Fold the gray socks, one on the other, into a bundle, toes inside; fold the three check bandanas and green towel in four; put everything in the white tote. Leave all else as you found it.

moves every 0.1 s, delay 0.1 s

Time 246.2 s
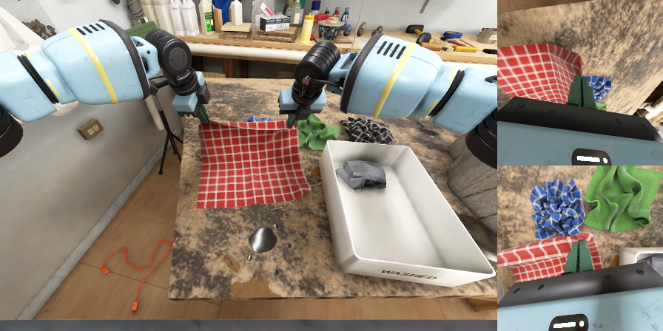C547 R532585377498590544600500506002e588533298 L465581376514594532517466592002e411529298 E500547

R492499509502500500500 L492499509503500500500
R494499508502500500500 L494499508
R495500505 L495500506
R498500503501500500500 L498500502501500500500
hold
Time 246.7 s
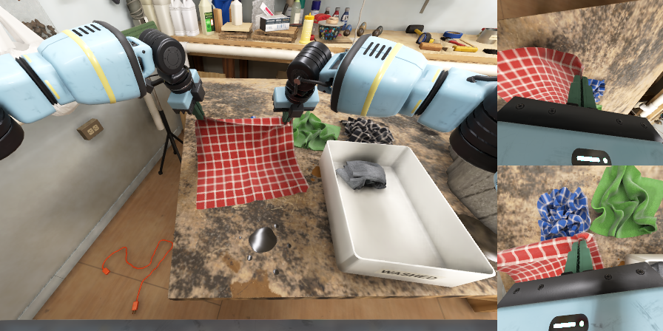C547 R529585380497588547600500506002e584534299 L462580380514593535517463591002e410530297 E500547

hold
hold
hold
R501499496 L501500495
R502499492 L502500488
R503498488499499499500 L502499482
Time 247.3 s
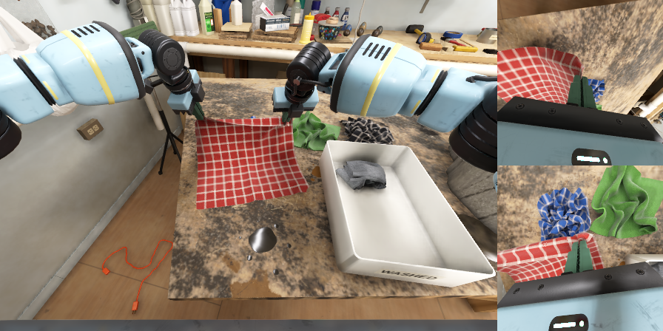C547 R529585379497588547600500506002e586534298 L462580378514592536517462591002e408530297 E500547

R503499486498499498500 L503499478499500500500e486494493
R503499485498499498500 L504500477e488491493
R503500485499499498500 L504501477
R503500485499499498500 L504500478
R503501485498499498500 L504501478
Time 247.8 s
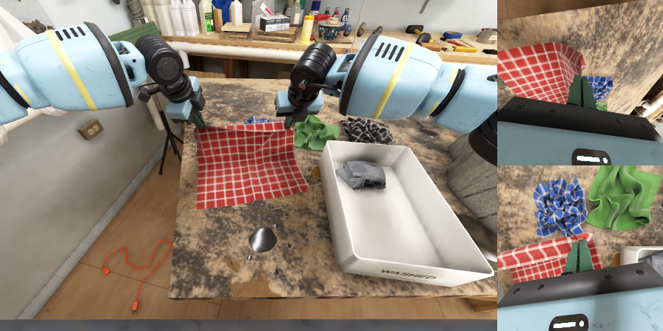C547 R531585372499589545600497508002e591532297 L464581367514593535517463591002e401527293 E500547

R503501486 L503501479501499500500
R503502486498500498500 L504503479503499501500
R504505485498500497500 L504505480504499501500
R503506485498499497500 L504507480504499501500
R503509485498499498500 L503510480504499501500
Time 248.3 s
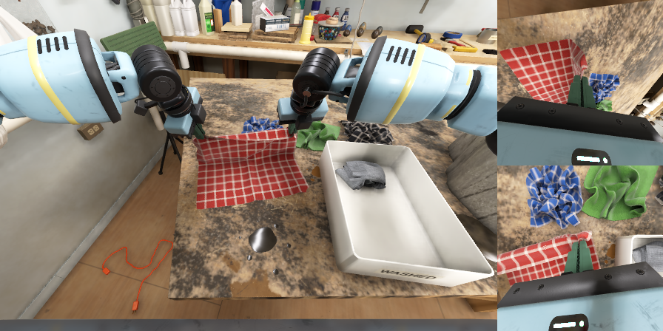C547 R533586364503590542599493509002e594531295 L466582356512591540516459590002e396526290 E500547

R503510486498499498500 L504511481504499501500e496497497
R503511486498500497500 L504513481503499501500
R503511485498500497500 L504512481504499501500
R502511485499499497500 L503513482504499501500
R503512486499499498500 L503513482504499501500
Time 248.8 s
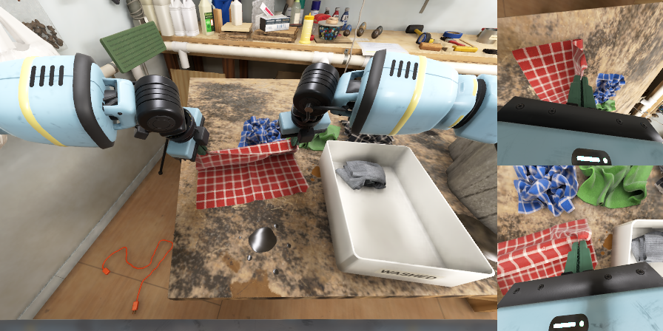C547 R534591356506592540599489510002e597533294 L468588345509588547515452586002e394526289 E500547

R503512486498500498500 L503513483504499500500
R503512485498501498500 L504513483504499500500
R502513485499500497500 L504514483504499500500e496528502
R502514486500500497500 L504515483505499499500e492550500
R502515486499500498500 L502516485505499499500e492557497
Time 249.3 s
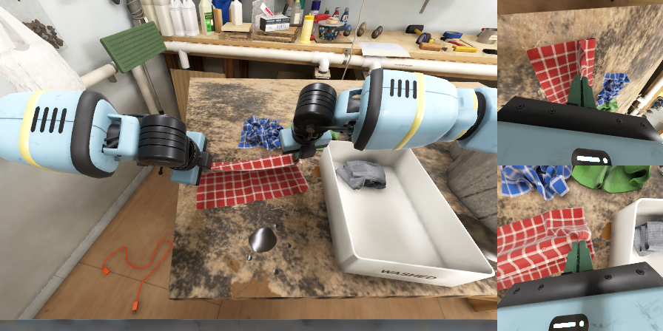C547 R535598348510592538598484511002e598535294 L470596336508584554513446583002e391539289 E500547

R502515486499500498500 L502515486505499499500e496552495
R502516486499501497500 L503517486504499499500e499547494
R502515488499501496500 L503516486504499499500e500540493
R502517488498501495500 L502517487e502532493
R502518489498501495500 L502518487e502527493
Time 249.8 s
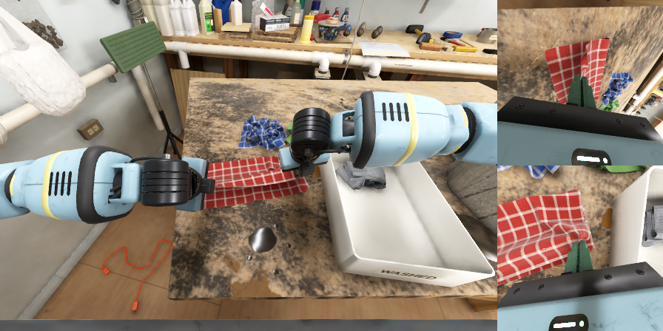C547 R537606341516592536597479510002e598538294 L471604328508579560511439579002e390562286 E500547

R502517490498502494500 L503519488e503523494
R502517490497502494500 L503520489e503522494
R501514492498501495500 L502516491e502517494
R501511495499501496500 L501512493e501512495
R501506498
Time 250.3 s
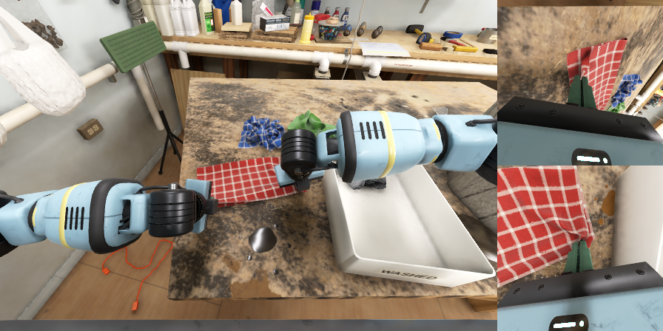C547 R538615336526591532595470508002e593541296 L472614323508579560511439579002e391573283 E500547

L500503499
hold
hold
R500500502498500501500 L500501501
R500501504497499502500 L500502503500501500500e499506496
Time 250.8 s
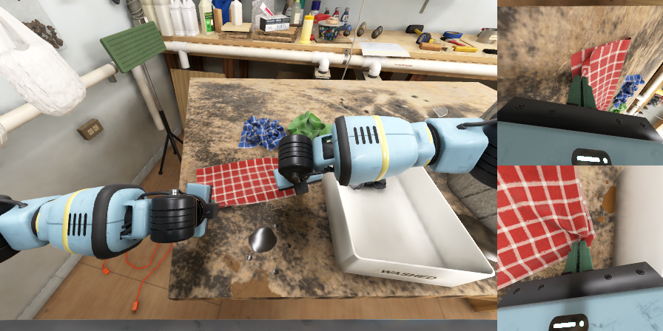C547 R538616336526591531595470508002e593541296 L472615322508579560511439579002e391573283 E500547

R501502504497499503500 L500503504500502500500e498509494
R501503504497499503500 L499503503500502500500e498507495
L499502501500502500500e498504497
hold
hold
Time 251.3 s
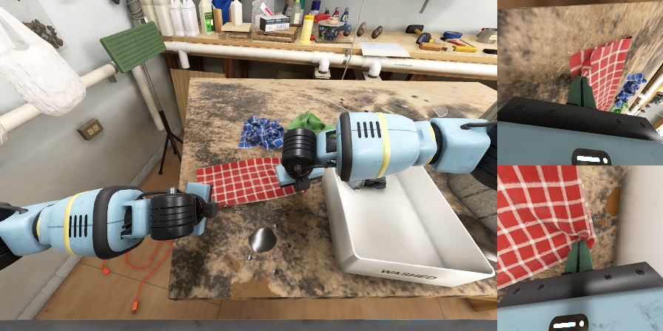C547 R538617337523593527596474511002e595542296 L472616323510579560513439578002e390576281 E500547

hold
R500499500500500500540 L500499500500500500534
R500498500500500500540 L500497499499500500500e501505498
R500498501500500500540 L500495499e502507497
R501498500500500499534 L500496498e502507497
R501498500 L500496498e502506497
